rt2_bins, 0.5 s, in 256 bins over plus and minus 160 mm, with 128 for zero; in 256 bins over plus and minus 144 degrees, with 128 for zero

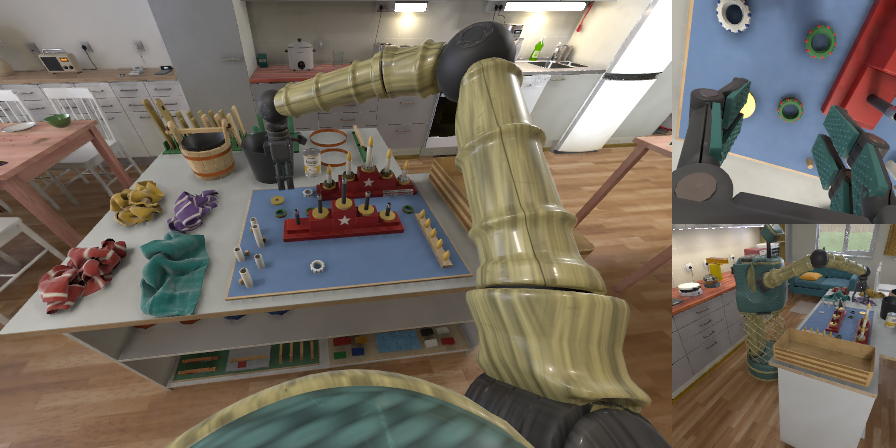R 848 -110 145, -1 0 -100, -98 18 1, 69. Base. Head -20 43. Camera 128 -29 592, 69 -25 -68, -34 -94 0

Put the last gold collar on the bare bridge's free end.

0 177 154 70 128 128 126 97 128 128 128 128 128
